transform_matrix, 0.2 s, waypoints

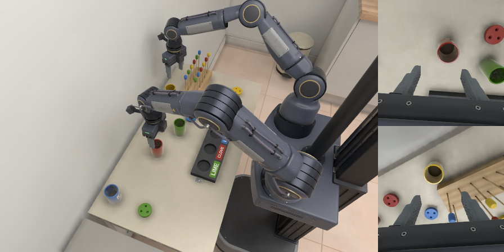R 629 -231 184, 0 0 -100, -36 -93 0, 70. L 562 128 157, 0 0 -100, 0 -100 0, 70. Base. Camera 252 635 1023, 19 -56 -80, -94 -35 2
right matrix: 0.934 -0.358 -0.004 0.629 -0.358 -0.934 0.000 -0.231 -0.004 0.001 -1.000 0.184; gripper: 0.070
left matrix: 1.000 0.001 -0.002 0.562 0.001 -1.000 -0.001 0.128 -0.002 0.001 -1.000 0.157; gripper: 0.070
base: 0.000 0.000 0.000

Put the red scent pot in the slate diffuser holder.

right matrix: 0.917 -0.399 0.001 0.649 -0.399 -0.917 -0.001 -0.223 0.002 0.001 -1.000 0.138
left matrix: 1.000 0.001 0.000 0.574 0.001 -1.000 -0.001 0.116 0.000 0.001 -1.000 0.125
